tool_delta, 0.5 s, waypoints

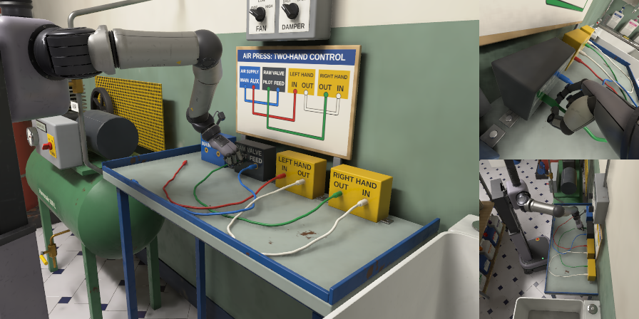R -14 349 1151, 24 91 33, 68 9 -73, 0, tips 15 29 91, 18 46 93, 6 37 52, -8 36 47. Base. Camera 386, 0 27 96, 100 -1 0

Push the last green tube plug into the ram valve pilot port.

R495500497500500500500t502517490i502484488m500500500r500499500
